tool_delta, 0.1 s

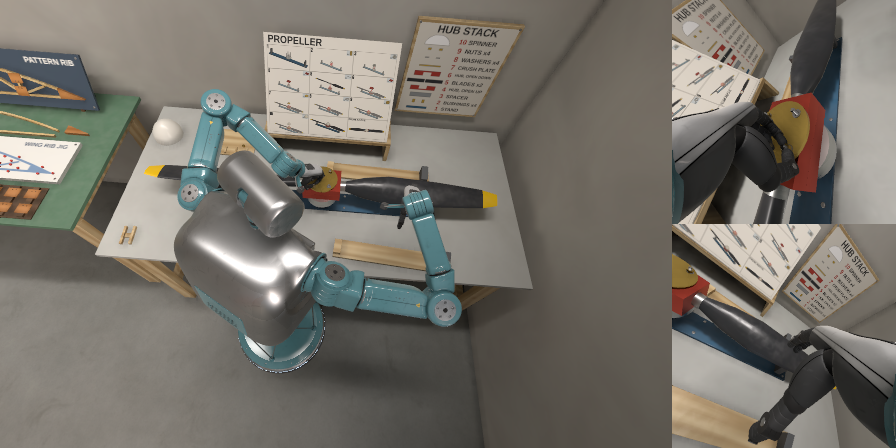R 267 906 549, 0 100 0, 31 0 95, 96, tips 15 -22 118, 21 115 118, 4 117 120. L -46 1030 725, 0 100 1, -77 0 -64, 1, tips 19 -34 106, 19 -58 109, 6 -43 68. Base. Camera 1199, 4 88 47, 100 -4 0

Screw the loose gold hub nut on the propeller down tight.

R499500500t500500500 L501500501500500501499t501481488i504518488m501500497 B500500500
